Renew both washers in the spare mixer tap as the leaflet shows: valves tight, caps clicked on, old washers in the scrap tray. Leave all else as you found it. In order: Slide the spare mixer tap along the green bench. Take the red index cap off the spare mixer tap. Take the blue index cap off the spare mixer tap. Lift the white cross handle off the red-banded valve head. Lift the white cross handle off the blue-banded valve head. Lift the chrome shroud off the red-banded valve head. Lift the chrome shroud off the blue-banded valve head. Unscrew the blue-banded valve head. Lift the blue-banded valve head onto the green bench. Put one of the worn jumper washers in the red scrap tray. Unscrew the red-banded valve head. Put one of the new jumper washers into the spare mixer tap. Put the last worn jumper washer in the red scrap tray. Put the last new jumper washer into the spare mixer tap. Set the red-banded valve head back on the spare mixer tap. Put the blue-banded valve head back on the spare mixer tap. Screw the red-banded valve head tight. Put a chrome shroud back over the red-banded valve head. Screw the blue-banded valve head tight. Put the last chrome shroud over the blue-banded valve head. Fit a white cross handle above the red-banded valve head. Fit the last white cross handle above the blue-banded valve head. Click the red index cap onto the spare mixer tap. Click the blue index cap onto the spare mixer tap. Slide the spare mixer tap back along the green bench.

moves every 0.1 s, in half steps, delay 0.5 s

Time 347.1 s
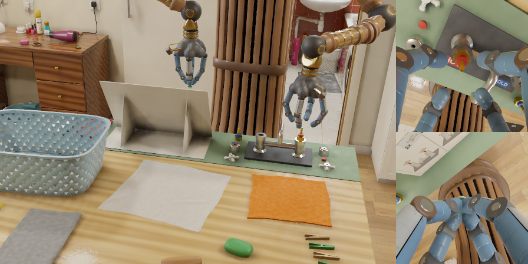C527 R491672712500600500511500599001t500490679i510500679m500510679r490500679e408546731 L601688651499600501449500414060t500540679i539500679m500461679r460500679e682604716

R398504514500520500500e460518625 Le493506499
R396508513499522502500e470530622
R395512512499522502500t500514492i479501487m499479487r522500486e481526606
R394516506499522502500t500513492i481501488m499481488r521500487e490526588
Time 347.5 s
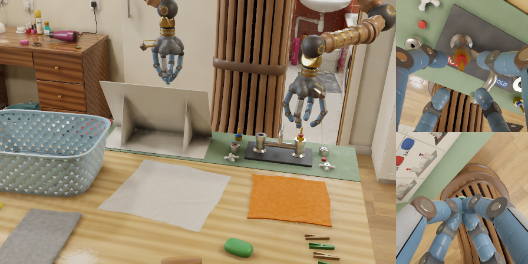C527 R468672717500600500528500596001t500490679i510500679m500510679r490500679e396538750 L601688651499600501449500414060t500540679i539500679m500461679r460500679e682604716

R398520502500522500500e495516563
R400524496500522500500i479501487m499479487r522500486e498512540
R401528491499522502500i480501488m499480487r521500487e503538547
R405534487500522503500i479501487m499479487r522500486e506552536
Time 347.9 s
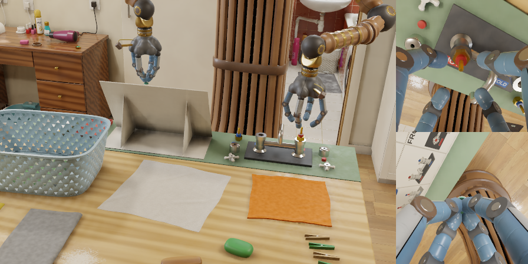C527 R445673719500600500543500590001t500490679i510500679m500510679r490500679e387539775 L601688651499600501449500414060t500540679i539500679m500461679r460500679e682605716

R409540485499520502500e507542511
R415548474499520502500t500515491i477501485m500477485r524500484e507538488
R421556467499522502500t500517489i474501483m500474482r527500482e511548470
R433564458500522503500t500518489i473501482m499473481r528500481
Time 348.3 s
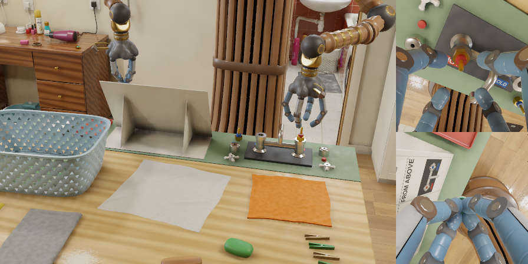C527 R422678718501600500558499582001t500490679i510500679m500510679r490500679e386542790 L601688651499600501449500414060t500540679i539500679m500461679r460500679e681605716

R444568454499520504500
R461566453497520503500
R473562457497518503500
R485552467497512503500
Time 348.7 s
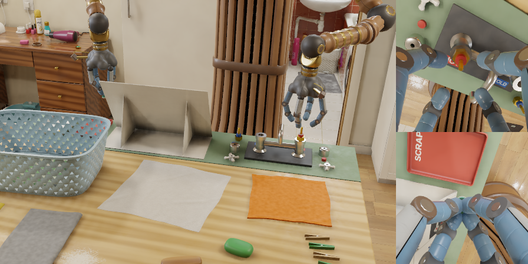C527 R402689713501600501570499571001t500490679i510500679m500510679r490500679e387552795 L600687651500600500449500414060t500540679i539500679m500461679r460500679e681605716

R493538476497508503500
R500520487e512516473
hold
Rt500515490i477500484m500476484r525500484
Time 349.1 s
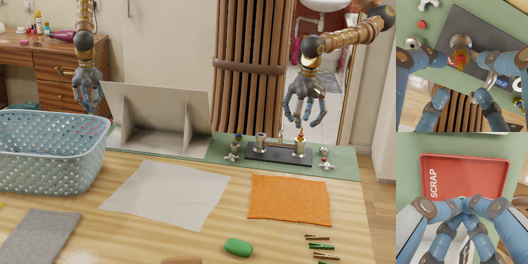C527 R390704703501600501581499559001t500490679i510500679m500510679r490500679e391565785 L600688651500600501449500414060t500540679i539500679m500461679r460500679e681605716

Rt500512492i481500488m500480487r521500487
hold
Ri481501488
R503498500m499481488
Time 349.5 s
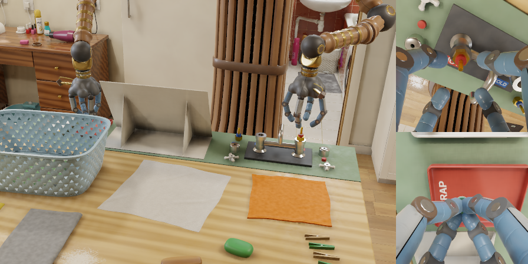C527 R388711699500600500584500555001t500490679i510500679m500510679r490500679e395573778 L600688651500600501449500414060t500540679i539500679m500461679r460500679e682605716

R504498498 L504500501
hold
hold
hold
R502512501 L500532503498500499500t500496501i494500500m500505500r506500500
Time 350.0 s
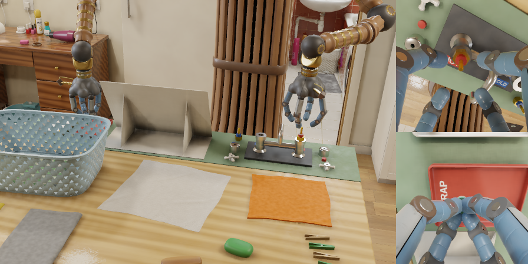C527 R388711699500600500584500555001t500489679i510499679m500510679r490500679e395573778 L600688651500600501449500414060t500540679i539500679m500461679r460500679e681605716

R502526501 L500564503t500496501
R503530503 L500568503t500495500i494500500m500505500r506500500
R500526503 L502552501t500494500i494500500m500506500r506500500
R502518501 L503532503t500494500i494500500m500506500r506500500
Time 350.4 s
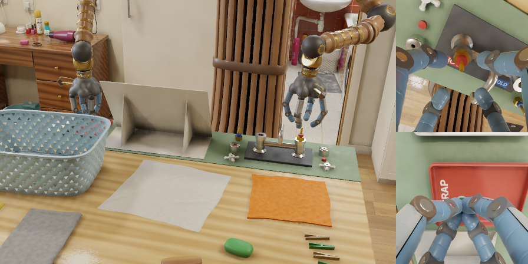C527 R389711698500600500584500555001t500489679i510500679m500510679r490500679e395573778 L601688651500600501449500414060t500540679i539500679m500461679r460500679e682605717

R502508501 L503516503t500494500i494500500m500506500r506500500
L503506503t500494499i493500499m500506499r506500499
L502500501500498500500t500494499i493500499m500506499r506500499
Lt500495500i494500500m500505500r506500500
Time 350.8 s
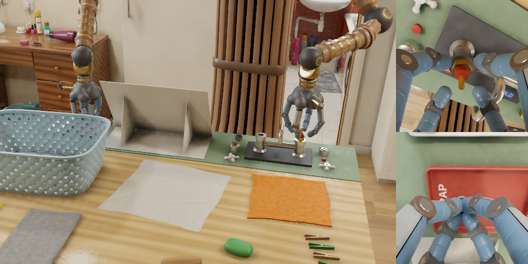C527 R389717698500600500584500555001t500490679i510500679m500510679r490500679e397576777 L601700651500600501449501414050t500535679i533500679m500465679r466500679e679607717

L500500500500498500500t500496500i495500500m500504500r505500500
Lt500496500i500499500m500504500r505500500
Lt500495500i500500499m500505500r500500499
Lt500498499i493500497m500504498r506500497
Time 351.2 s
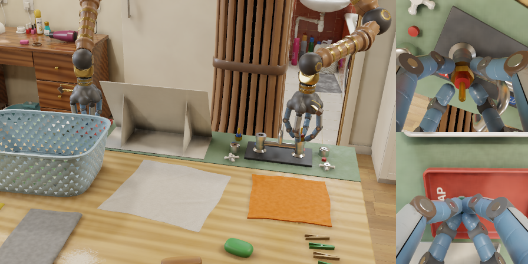C527 R389719698500600500584500555001t500489679i510500679m500510679r490500679e399579776 L601704651500600500450500414035t500527679i526500679m500472679r473500679e678608718

Lt500492495i483500492m500513493r515500492
Rt500509495i485501491m500485491r516501491 Lt500487491i476500487m500521487r522500488
Rt500503498i495500497m500495497r506500497 Lt500481488i470500481m500528482r529500482
Rt500499500i501500500m500501500r499500500 L500498503499496502500t500481489i469501481m500528482r530499482
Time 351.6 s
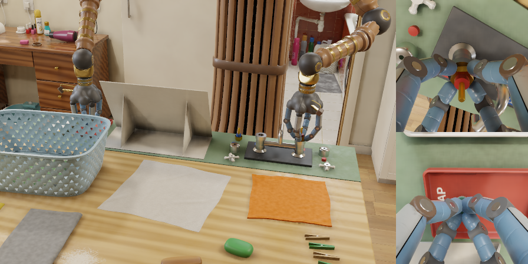C527 R389719698500600500584500555001t500489679i510500679m500510679r490500679e399579776 L601703651500600500451501413027t500523679i524500680m500477679r477500680e678609718

R502500501500498500500t500499500i501500500m500501500r499500500 L500496503499482502500t500480488i467501479m500530481r531499480
Rt500498500i501500500m500502500r498500500 L502496501500464500500t500478486i463501475m499533477r535499477e483528524
R502498501500498500500t500498499i502500499m500502499r498500499 L502498501502440501500t500475484i459499471m498537474r537500474
R500496503500498500500t500494499i506500499m500506499r493500499 L503498503500418503500t500473483i458497469m496538472r538502472
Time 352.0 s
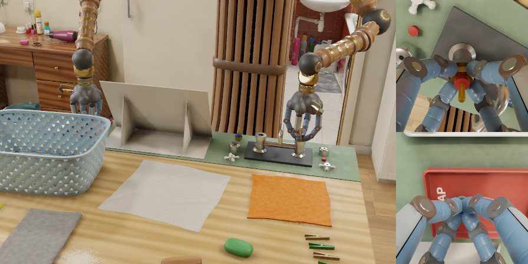C527 R389719698500600500584500555002t500489679i511500679m500511679r490500680e399579776 L601704651500600500451501413023t500521678i522500679m500478678r478500678e678609718

R500488503t500489500i512500499m500511500r488500499 L503498503500404503500i457494469
R502478504t500486500i515500500m500514500r485500500 L503498503500398503500i457489468m495539471r538503472
R498462506t500490501e487474503 L502496504500396503500t500475483i459489470r538503472e427558561
R487452513i506501500 L502496504499396502500
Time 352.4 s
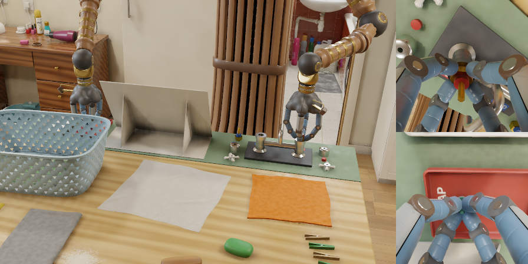C527 R389719698500600500583500556006t500487679i513499680m500513679r487500680e399579776 L601704651501600500468500405023t500521678i523503679m503479678r480498678e676612721

R462456528i502501500r498500500 L500496503500396500500
R436468546 L500496503500396500500i459490470
R420480556501502498500i500500501e491488536 L499496502500398500500
R415486560e493492531 L499496502500398497500
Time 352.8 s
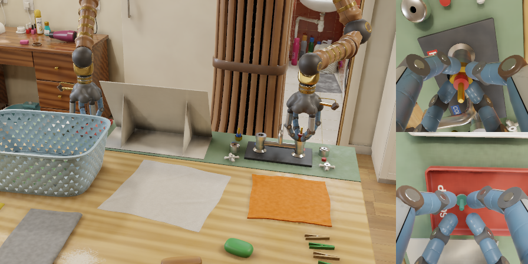C527 R389716698500600500583500556029t500474678i525499678m500524678r476500679e398577777 L601704651500600500540500408022t500520677i521505679m501478678r480500678e666623733

R414494561500502500500e497500529 L499496502500396497500
R417500561e501508527 L499496502500396500500
R424504554e504514517 L500496500500398500500i459490469m501539471r540499471
R435508548500502500500e508518506 L500496500498400499500
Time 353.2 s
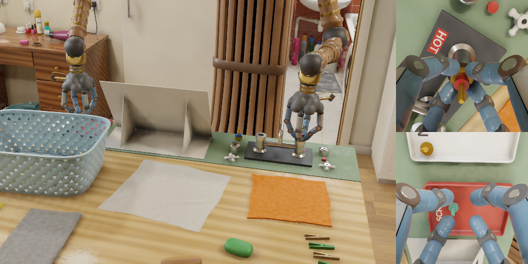C527 R378708706500600500583500556037t500471679i528500678m500528679r472500679e394571784 L601704651499600500594501465021t500519677i521503678m499478678r479501678e648634745

R452514536 L500496500500400497500
R470520524 L501496498500402500500t500476484m502540470r540498471
R488514511 L501496498500402500500
R497502503 L501496498500402500500
